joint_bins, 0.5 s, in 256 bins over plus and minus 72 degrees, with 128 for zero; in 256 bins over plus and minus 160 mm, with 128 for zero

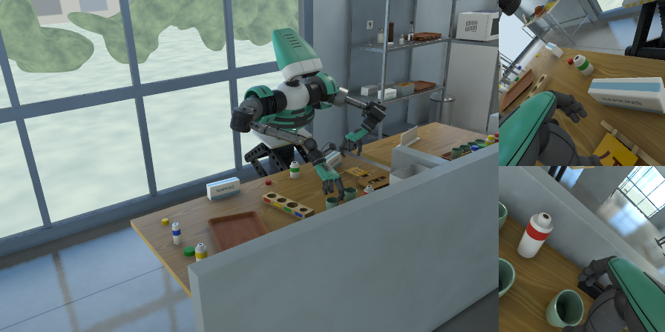R joints 112 51 -111 87 64 -44 51, 683 -268 77, 9 -1 -100, 100 -1 9, 69, tips 15 4 124, 23 89 126, 6 89 125, -10 40 66, -22 40 59. L joints 74 39 -57 100 104 -85 -59, 457 56 106, -1 -6 -100, 41 91 -6, 57, tips 15 -11 124, 24 -83 125, 6 -83 125, -10 -40 66, -22 -39 60. Torso joints 160. Base. Camera 1889 -1399 913, -78 48 -39, 54 84 -6

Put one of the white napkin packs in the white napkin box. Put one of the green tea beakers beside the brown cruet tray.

128 128 128 128 128 128 128 186 128 128 128 128 128 128 128 128 128 128 128 128 128 128 128 130 122 121 133 133 114 109 151 128 128 128 128 128 128 128 128 128 128 128 128 128 128 128 128 128 128 128
